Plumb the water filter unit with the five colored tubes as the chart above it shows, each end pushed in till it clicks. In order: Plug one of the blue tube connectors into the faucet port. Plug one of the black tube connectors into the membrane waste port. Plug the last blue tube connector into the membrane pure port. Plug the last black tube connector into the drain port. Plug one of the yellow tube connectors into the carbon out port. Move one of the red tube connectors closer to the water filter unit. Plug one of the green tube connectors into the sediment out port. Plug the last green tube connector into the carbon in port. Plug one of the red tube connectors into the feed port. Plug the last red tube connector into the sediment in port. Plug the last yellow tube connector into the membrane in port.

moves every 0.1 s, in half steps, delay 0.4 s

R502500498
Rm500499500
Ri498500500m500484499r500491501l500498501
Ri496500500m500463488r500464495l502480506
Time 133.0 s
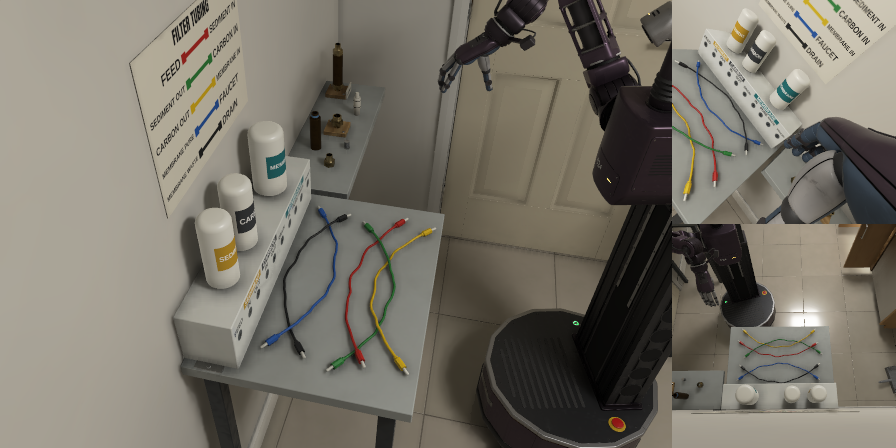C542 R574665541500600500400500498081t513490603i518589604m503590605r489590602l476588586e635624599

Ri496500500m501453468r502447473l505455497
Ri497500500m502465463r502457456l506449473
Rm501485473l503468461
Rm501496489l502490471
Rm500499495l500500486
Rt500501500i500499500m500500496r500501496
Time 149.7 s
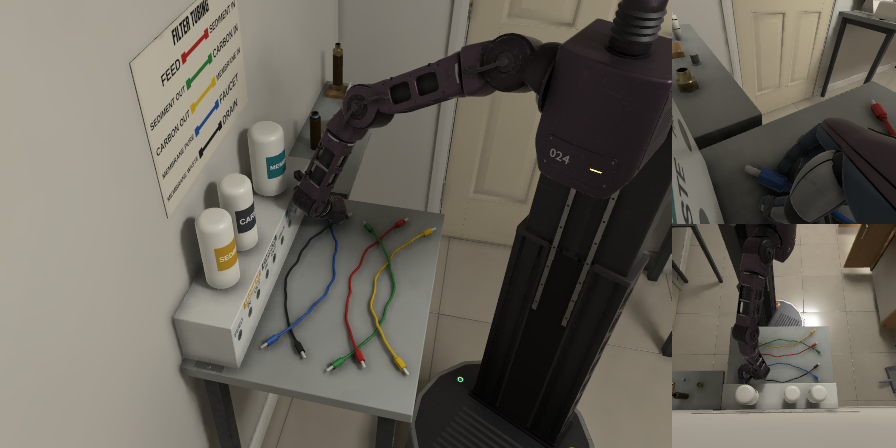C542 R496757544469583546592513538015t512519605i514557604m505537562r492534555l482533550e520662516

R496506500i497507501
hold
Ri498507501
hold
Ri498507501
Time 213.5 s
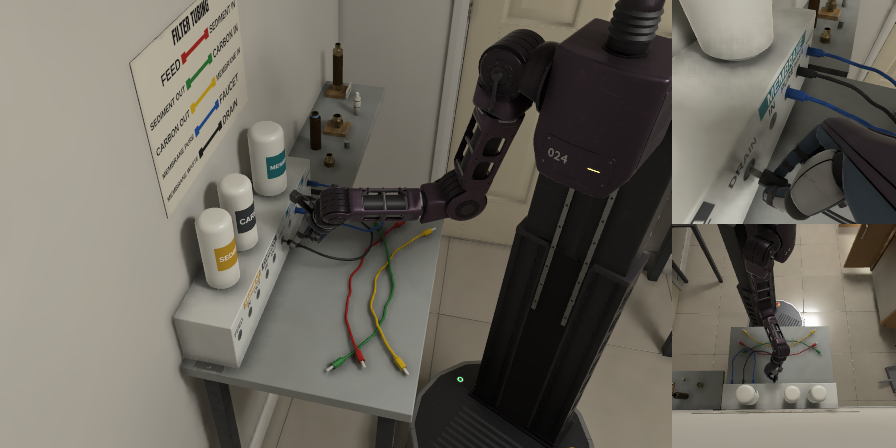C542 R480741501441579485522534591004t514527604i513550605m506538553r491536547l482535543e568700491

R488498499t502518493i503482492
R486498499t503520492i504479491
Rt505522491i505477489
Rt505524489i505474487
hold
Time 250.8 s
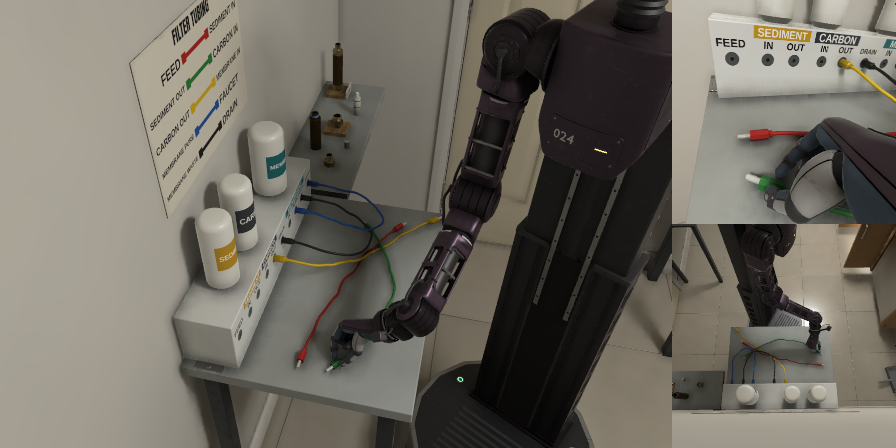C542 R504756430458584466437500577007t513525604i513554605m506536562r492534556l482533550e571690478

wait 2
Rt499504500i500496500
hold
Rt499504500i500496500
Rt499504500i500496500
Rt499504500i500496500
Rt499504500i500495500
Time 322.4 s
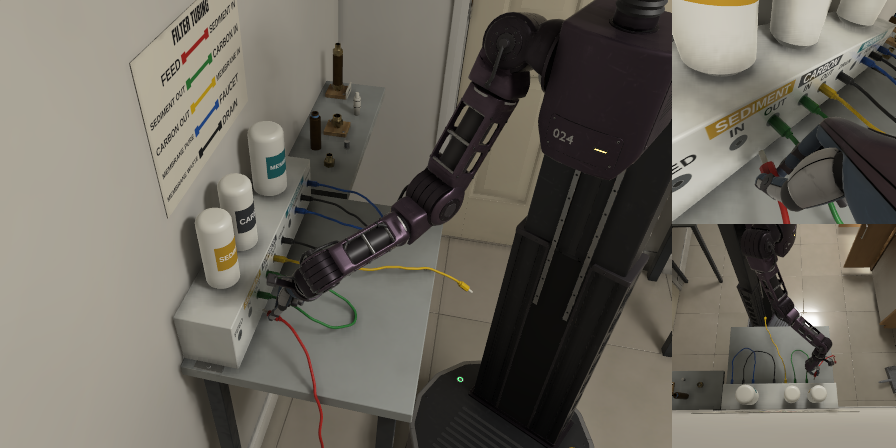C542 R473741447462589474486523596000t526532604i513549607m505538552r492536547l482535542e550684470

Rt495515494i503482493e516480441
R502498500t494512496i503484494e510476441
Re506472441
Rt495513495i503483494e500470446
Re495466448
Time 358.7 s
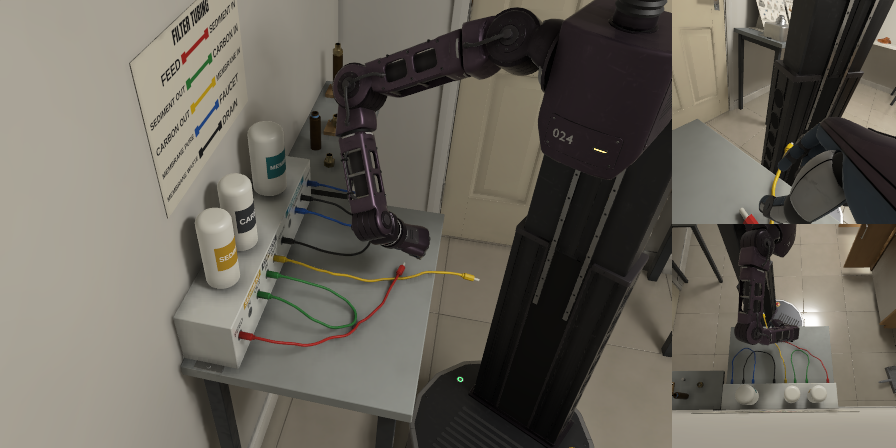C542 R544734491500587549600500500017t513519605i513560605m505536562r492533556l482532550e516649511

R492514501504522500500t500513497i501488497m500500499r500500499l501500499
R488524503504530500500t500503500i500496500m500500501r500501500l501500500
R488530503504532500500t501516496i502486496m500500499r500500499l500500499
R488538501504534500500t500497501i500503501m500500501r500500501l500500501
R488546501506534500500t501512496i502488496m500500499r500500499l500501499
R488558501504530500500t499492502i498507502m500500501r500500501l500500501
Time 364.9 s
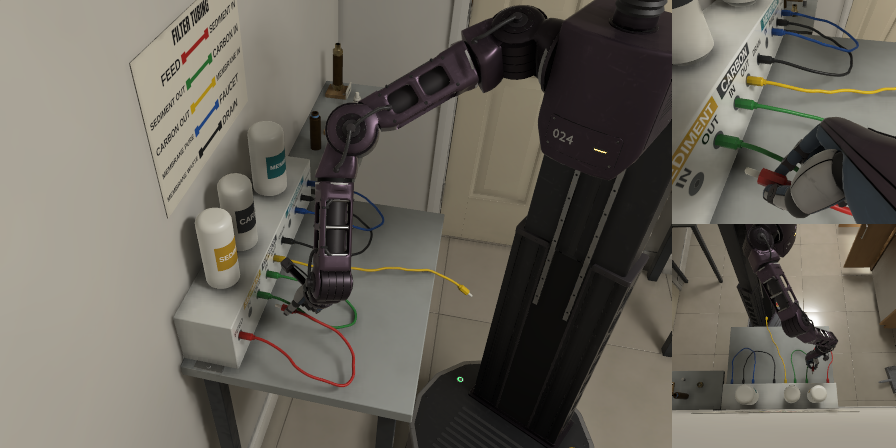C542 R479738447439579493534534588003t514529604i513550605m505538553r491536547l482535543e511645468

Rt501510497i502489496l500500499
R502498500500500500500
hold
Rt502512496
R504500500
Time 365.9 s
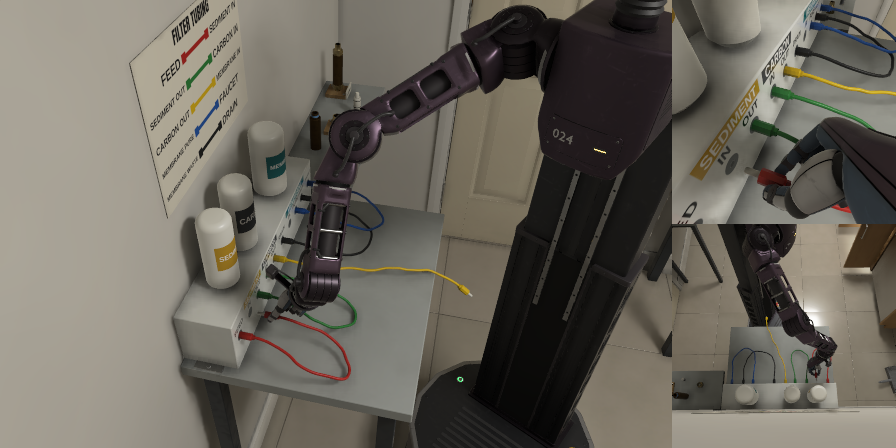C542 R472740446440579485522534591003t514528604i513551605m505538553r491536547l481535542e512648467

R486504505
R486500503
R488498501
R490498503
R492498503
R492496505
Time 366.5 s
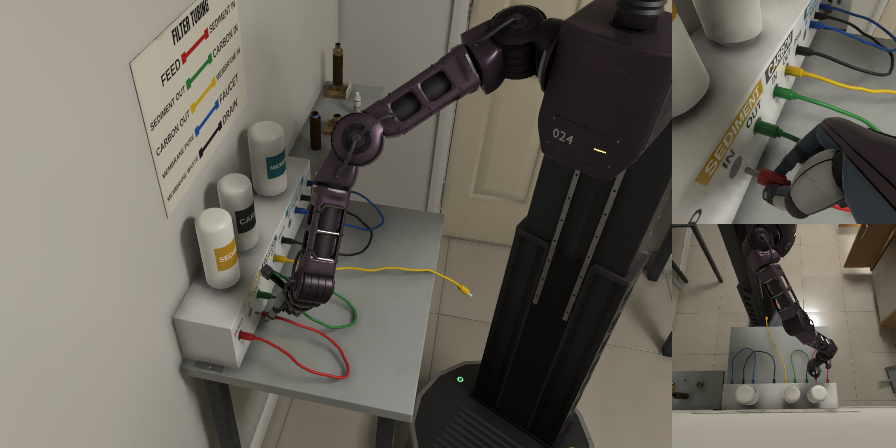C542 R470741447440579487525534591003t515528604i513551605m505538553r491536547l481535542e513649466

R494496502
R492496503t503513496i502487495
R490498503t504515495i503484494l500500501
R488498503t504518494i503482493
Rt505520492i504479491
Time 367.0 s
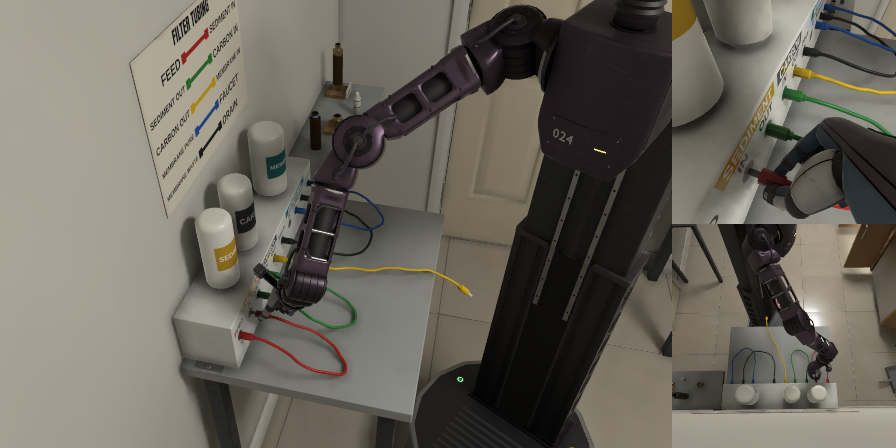C542 R467741447441579486525534590003t514528604i513551605m505538553r491536547l481535542e514650466

Rt505522491i504477490
Rt506524489i505474488
hold
hold
hold
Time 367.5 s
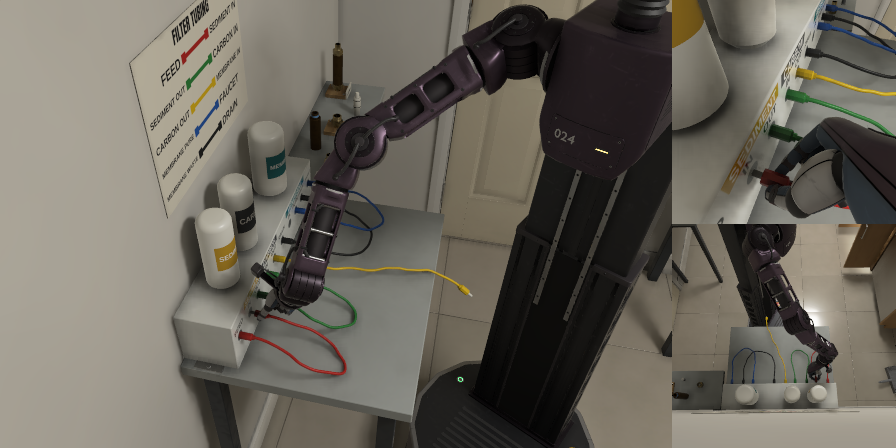C542 R466741448441580486525534591002t513529604i513551605m505538553r491536547l481535543e514650466

R492494501
R492492501
R490492501
R486496503
hold
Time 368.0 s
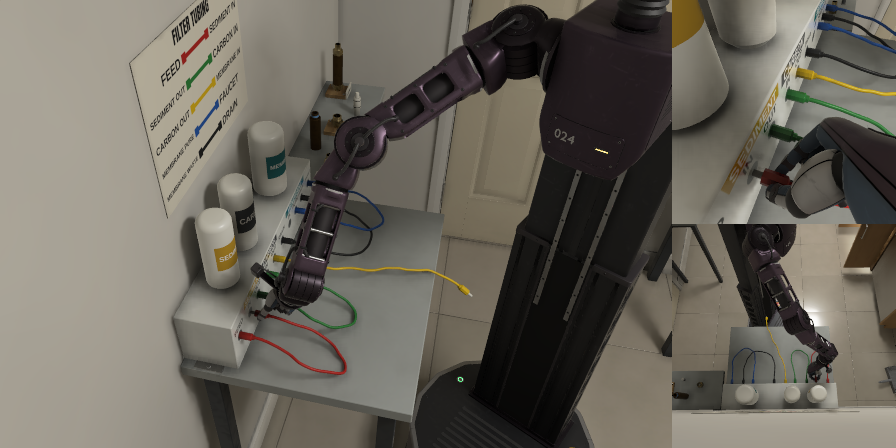C542 R466741448441580486525534591002t513530604i513551605m505537553r491536547l481535543e514650466

hold
R492496501t506522490
hold
hold
hold
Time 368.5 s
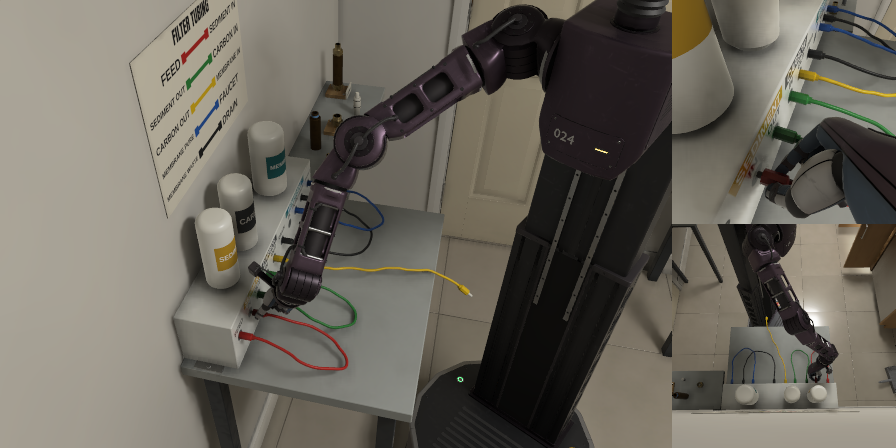C542 R465740448441580486525534590002t513530604i513551605m505537553r491536547l481535543e514650466

hold
hold
R500500500t505518493i504478491
R506502500t502507498i501491497
Rt500499500i500501500
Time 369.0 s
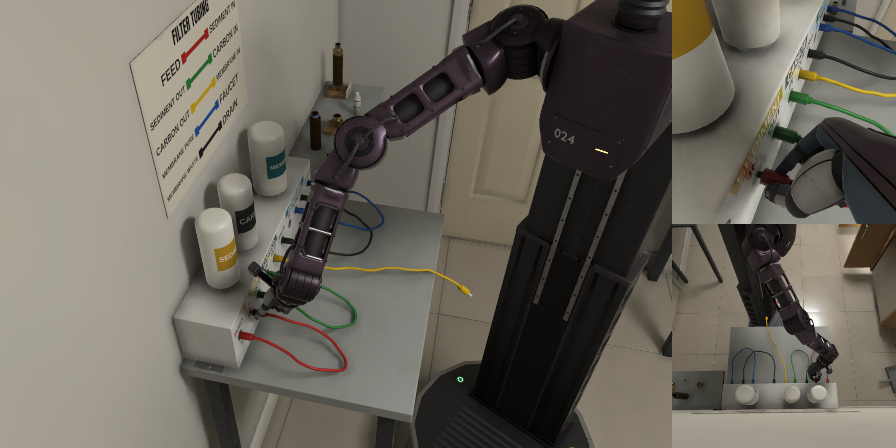C542 R465740448441580486525534590002t513530604i513551605m505537553r491536547l481535543e514650465

R504498500500500500500t499498500i500503500
R514498497500496498500t500497500i500504500
R524500494500494494500t500498500
R524500496498494494500t500498500
R520498499498494496500t500498500i499500500m500499504r500500503l500500502
R512498499t499498500i500499500m500500505r500498505l501498504
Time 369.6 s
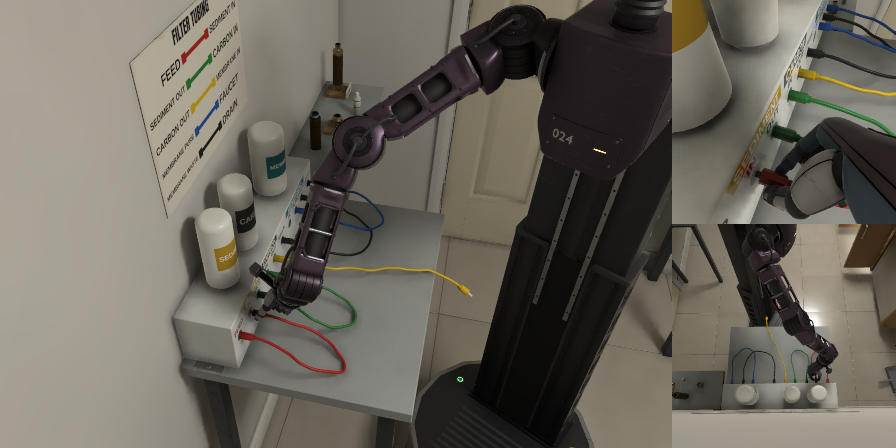C542 R465741448441579486525534591006t514528604i513554606m505537553r491536547l481535543e513650466

R506498498500498498500m500499505r500497504l501498505
Rr500498504
Rm500500502r500499504
Rt500499500m500500502r500500503l500500501
Rt500504500i500495500m500500504l500500502
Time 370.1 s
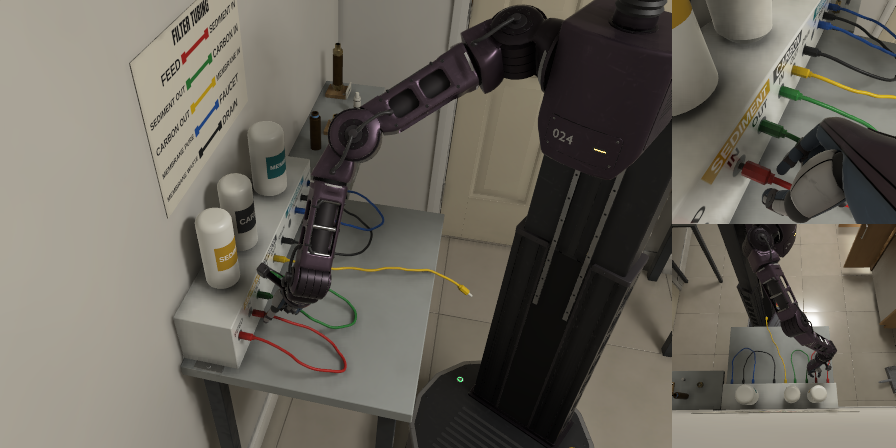C542 R470741447444581483522535591009t513525604i513556605m505537556r492535551l482534546e512648468

hold
Rt500504500i501494500
Rt500504500i501494500
Rt500504500i501494500
Rt500504500i500499499
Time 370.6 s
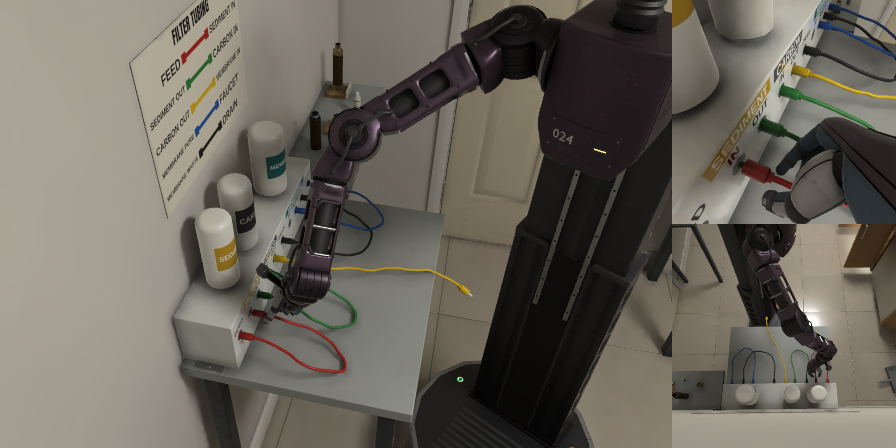C542 R470741447445582482522534591008t513524604i513554606m506536560r492534555l482533549e512648468

Rt500504500
Rt500504500
Rt500505500
Rt500504499i501494499
Rt501509497i502488497m500500498r500500498l501500498
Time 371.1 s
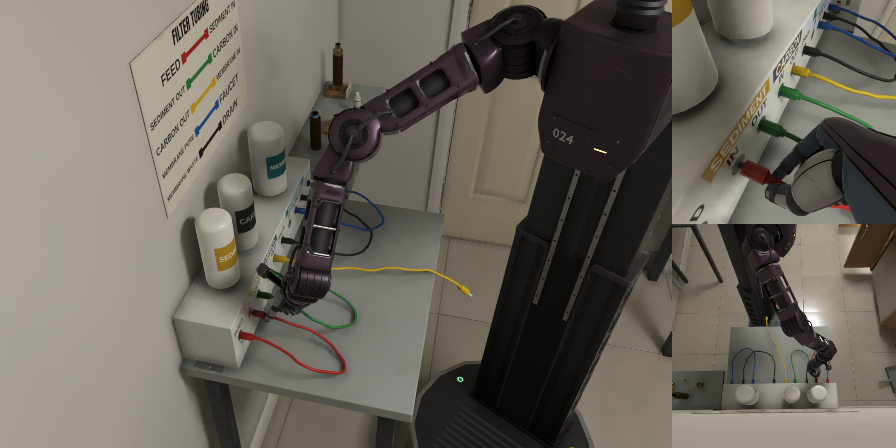C542 R470741447445582483522534591000t513531604i514548606m505536562r492534555l482533550e512648468

Rt501509496m500500497
R498498502t501510496i502488496r500500497
R492498503m500500497l501500498
R484496503t501512496i502488496r500500498
R478494503t501514495i502486495m500500497r500500498l500500498
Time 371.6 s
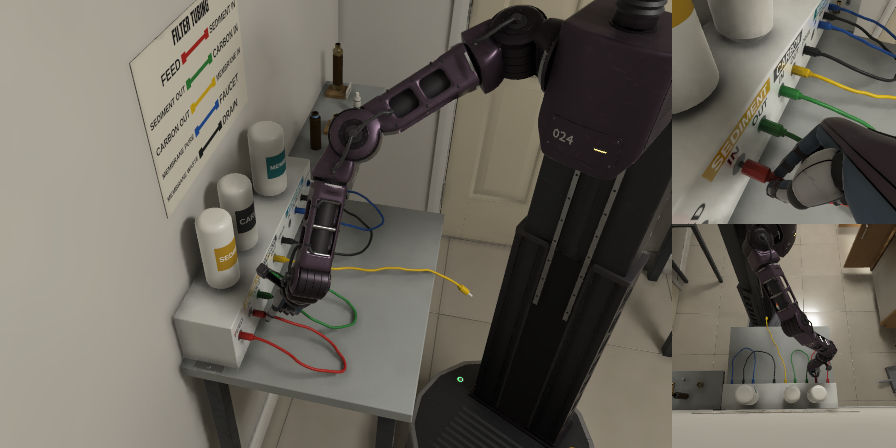C542 R470741447445582482522534591000t513533605i514549606m505536562r492534555l482533550e512648468

R472494504t502516494i502484493r500500498l500500498
R470496504t505517494i503480492m500500497r500500498
R472494506t507518493i504478491r500500498l500500498
Rt508519492i505475489m500500498r500501498
Rm500501498l500501498
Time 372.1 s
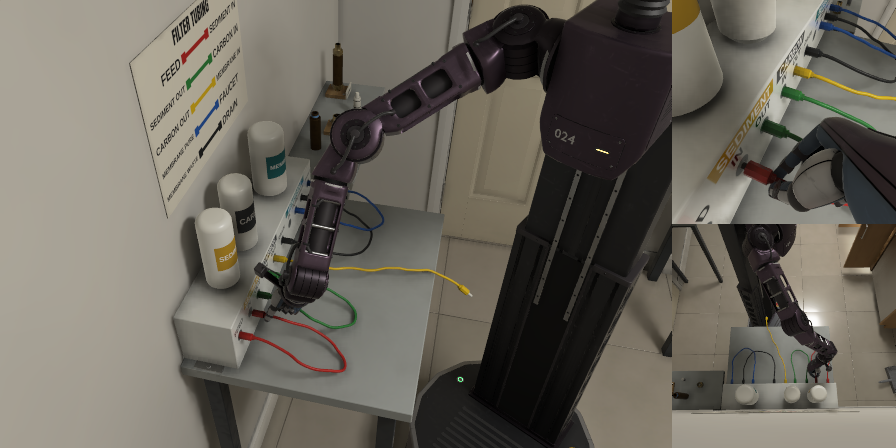C542 R468740447445582482522534591000t509534604i513549606m506536557r492534551l483533547e512648468

Rr500501499
Rr500501499
Rl500501499
R486498503
R494498500r499501499
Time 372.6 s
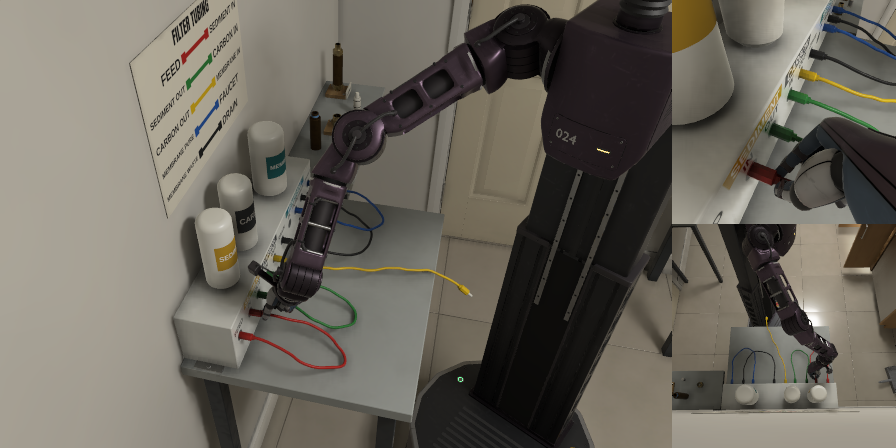C542 R466740447446582483523534591000t506537603i513551606m506537554r492534548l482534544e513649468

R500500500
R504500498
R506498498
hold
R504498498
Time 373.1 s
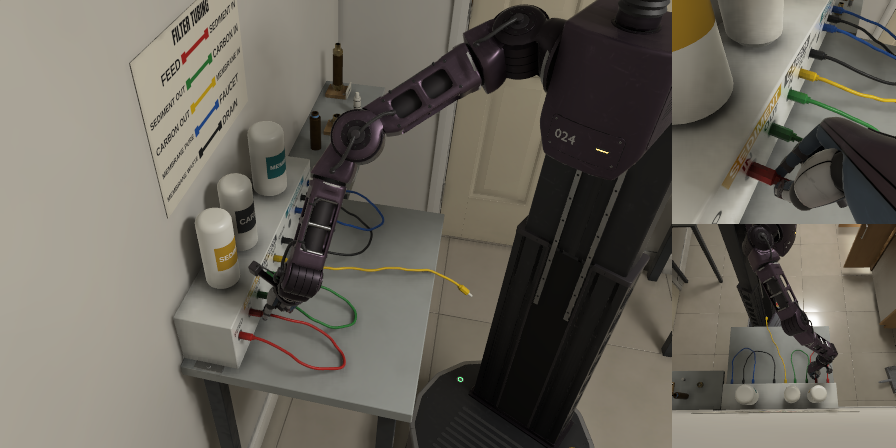C542 R467740447445582483523534591000t507537603i513550606m506538553r491535547l482535542e512649468

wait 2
Rt507516493i504478490r500500501l500500501
Rt506503498i502490496m500500502r500500503l501498502
R504498498t505488501i500505499m500499506r501498507l501497504
Rt504483501i499510499m500499505r500499505l501498506
Rt503483501i498510499
Rt501491500m500500502r500500502
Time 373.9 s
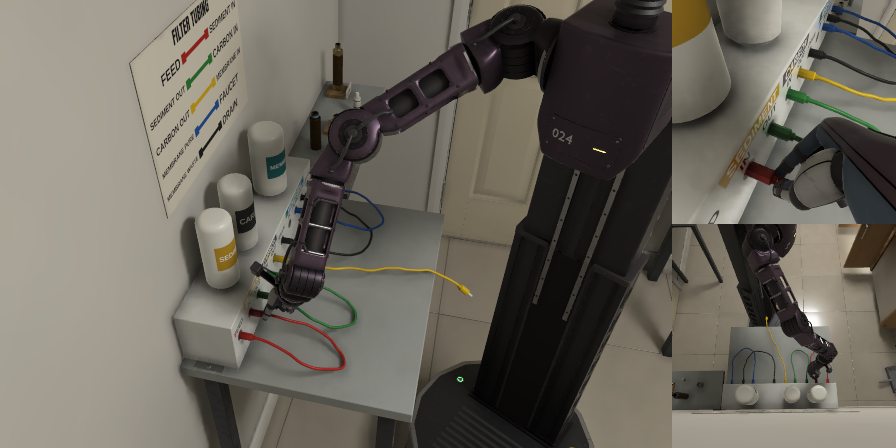C542 R467740447445582483522534591000t508536603i513550606m506537553r491536547l481535543e512648468

Ri500502500r500499502
Rt500501500m500500502r500500502l500500501
Rm500500502r500500501
Rm500500503
R508492501500502500500
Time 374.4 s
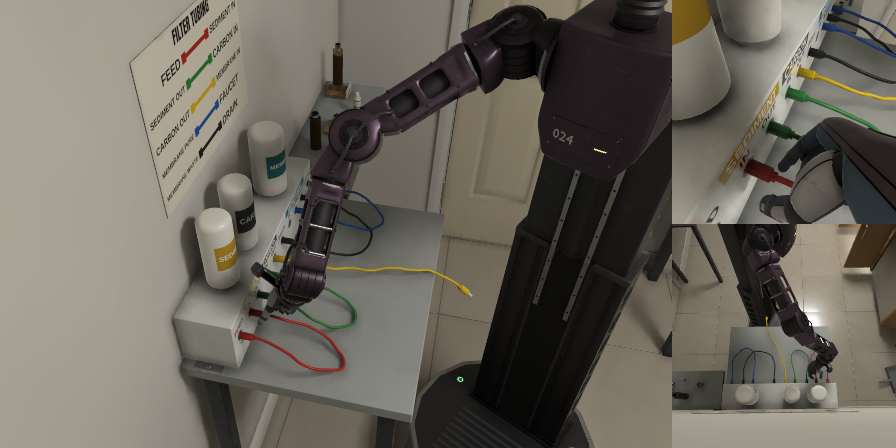C542 R467740447445582482522534591018t513518604i512560605m506536559r492534554l482533549e512648468

R516482505500506500500
R533470512502516498500
R553460519502528494500
R570460524501542490500e479464523
R580468529501552488500
R584478531501558488500e489480523
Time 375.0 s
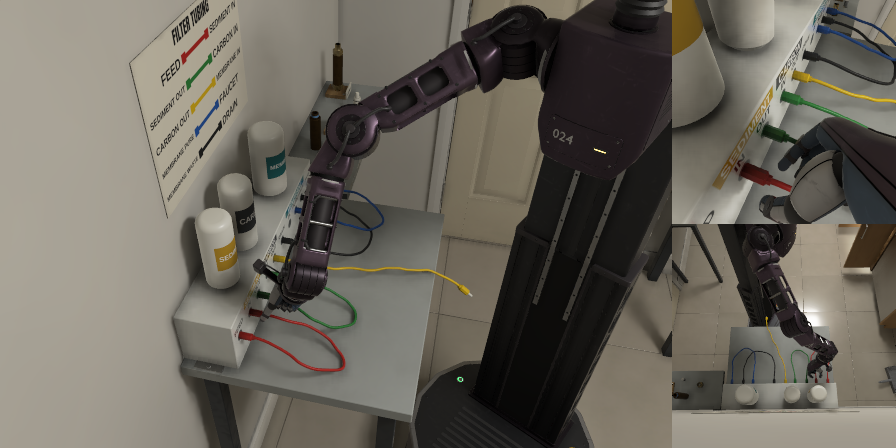C542 R470737448445582486527534590017t513519604i513560605m506536563r492534555l482533550e510645470

R582484533499562486500e492484525
R578492533497562486500e494490530
R578498533495562486500e494496538
R576502533495562486500
R576502533493562486500
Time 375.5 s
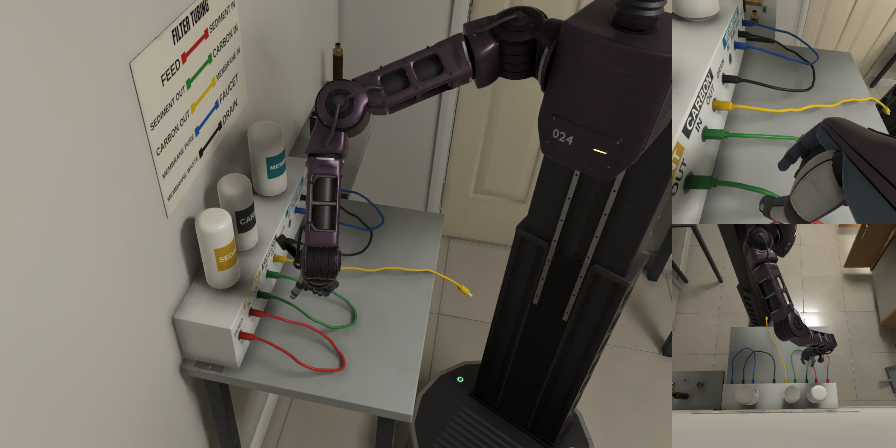C542 R489730456452587509566529570016t513519604i513560605m506536563r492534555l482533550e506638477

R576502533491562489500
R574502533491562491500
R572502533489560491500
R574502535488560493500
R574502535488560493500
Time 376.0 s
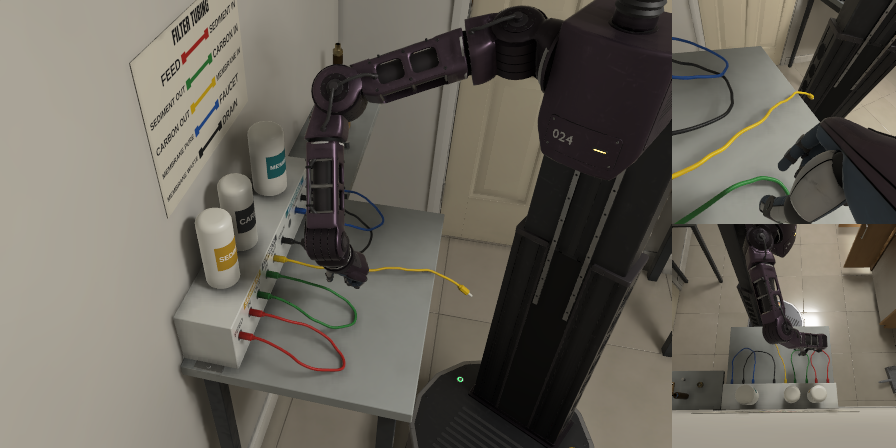C542 R509730465471592525594523524016t513519604i513560605m506536563r492534555l482533550e506637490

R574502535488562495500
R572502533486562497500
R572502535486560499500
R574504535486558501500
R574504535486558501500
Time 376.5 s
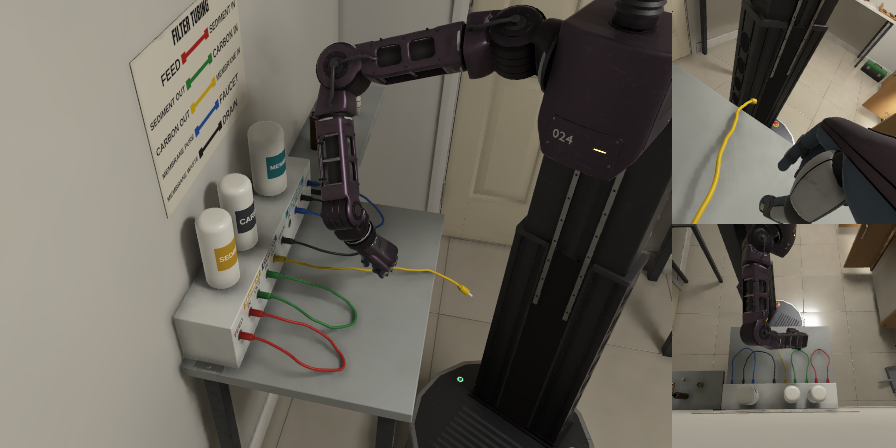C542 R526731472489596526595517475016t513519604i513560605m506536563r492534555l482533550e508636505

R564502528488552501500
R545500519492538503500
R533502510494526502500
R529502508494522500500
R529502508496520500500
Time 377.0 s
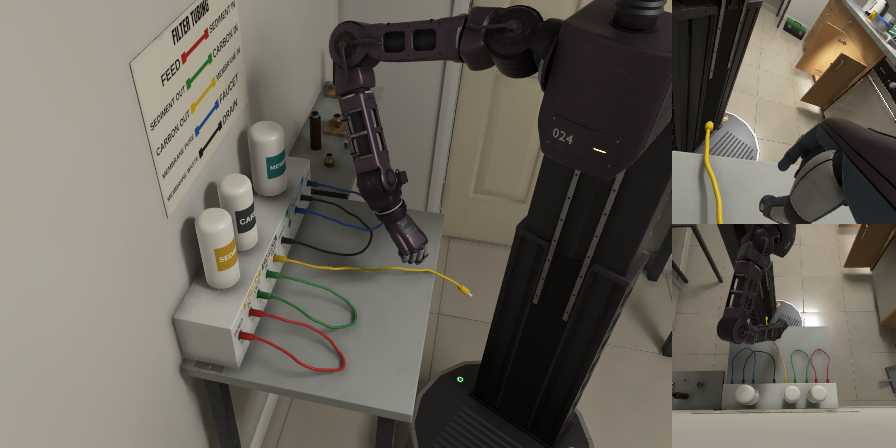C542 R546732482501599516566511426016t513519604i513560605m506536563r492534555l482533550e515632524

R529502508496520502500
R527504510496520502500
R525504510496522502500
R523504509496522502500
R523504509496520504500e538510536
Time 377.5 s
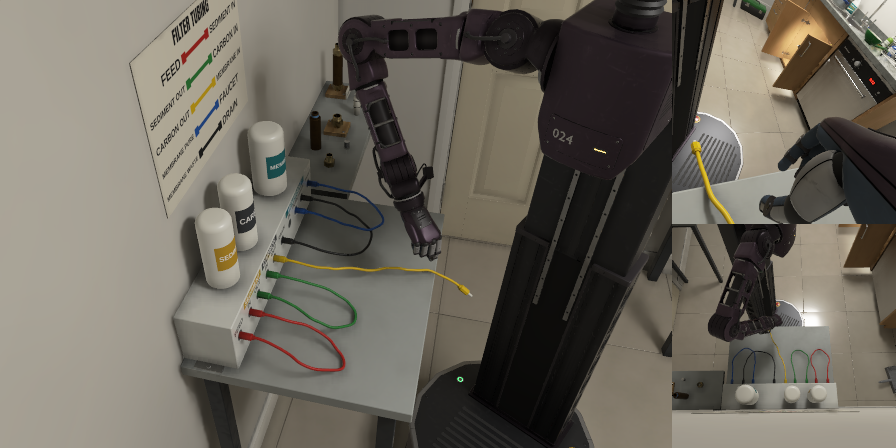C542 R552733484503599512551509415016t513519604i513560605m506536563r492534555l482533550e519632529

R523506509496520504500e540510533
R523506509496522504500e548512537
R533514512494534504500e584522555
R543520517493548509500e633532572
R541526521493550510500
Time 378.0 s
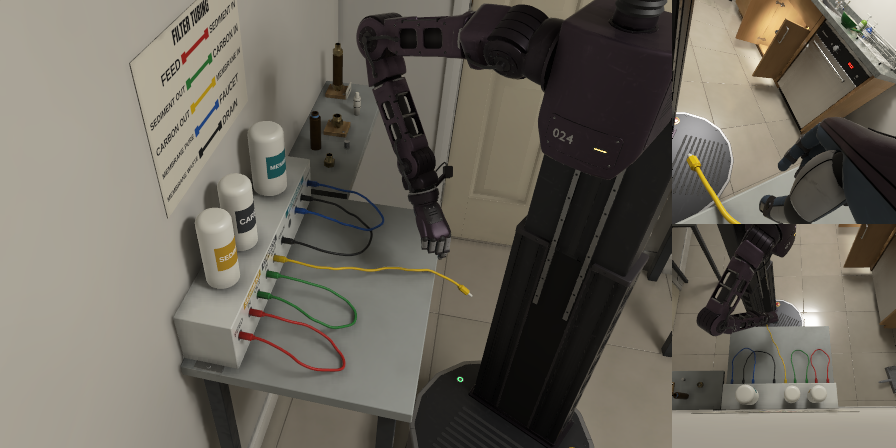C542 R558734487502600508535506406016t513519604i513560605m506536563r492534555l482533550e528635539

R531528518495546510500
R521528509499536508500
R510526501498528506500
R502518498498516504500
R502508498500506502500
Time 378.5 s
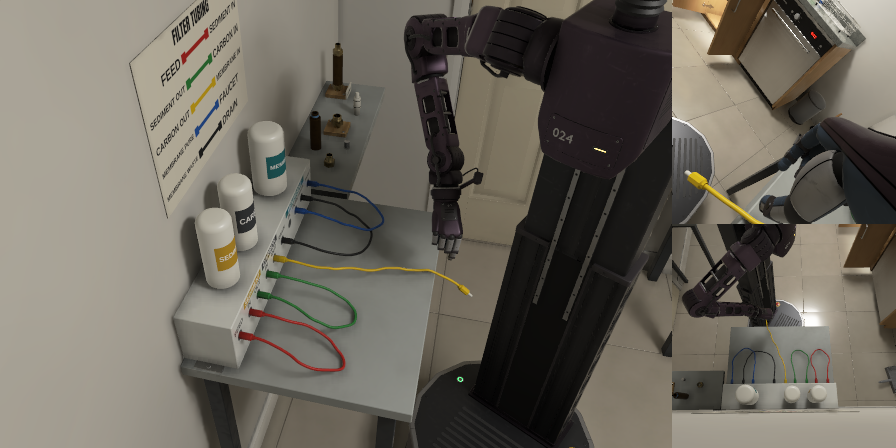C542 R567739491498600501497501400016t513519604i513560605m506536563r492534555l482533550e561643554

hold
hold
hold
hold
hold
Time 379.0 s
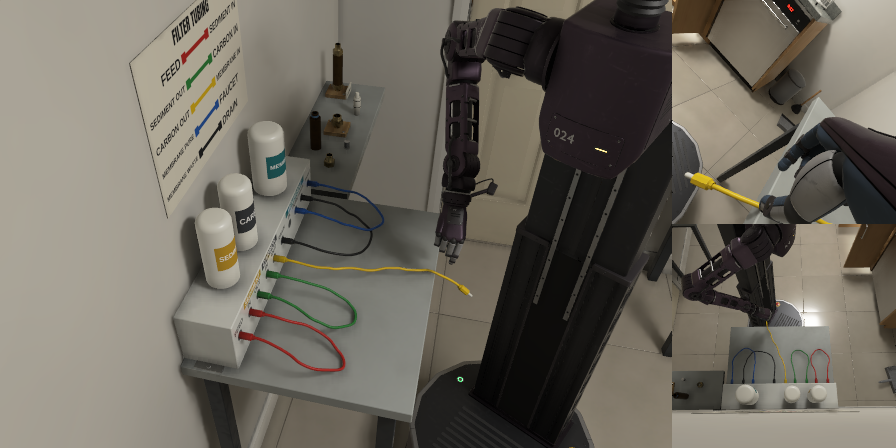C542 R569743492495600501483500401016t513519604i513560605m506536563r492534555l482533550e574646555

R498500494
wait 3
R506520498500502504500
R510544497500502506500
R514560499501502508500
R516560499503502508500
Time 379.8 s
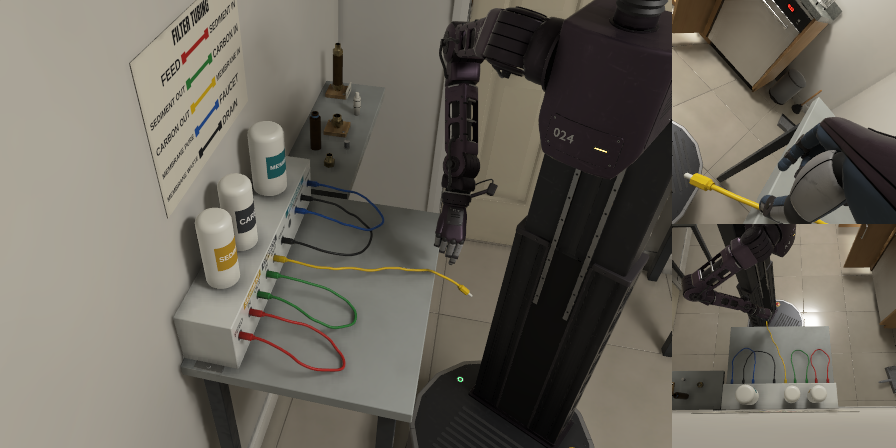C542 R568743492495600501483500401016t513519604i513560605m506536563r492534555l482533550e574647555

R514552499503504508500
R508536497
R506520498
R502508498500500502500
hold
